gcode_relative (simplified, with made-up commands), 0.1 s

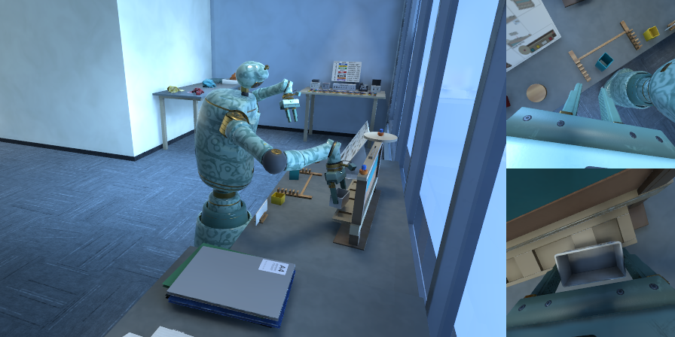R 574 -314 126, 25 -12 -96, -42 -91 1, 99. L 347 336 309, 25 -39 -89, -83 -55 1, 32. Base. Camera 370 -1684 744, -12 93 -35, 99 13 2

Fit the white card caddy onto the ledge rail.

T1 G91 G1 X13.2 Y14.5 Z0.2 A-0.1 B0.1 C1.6 S89.4
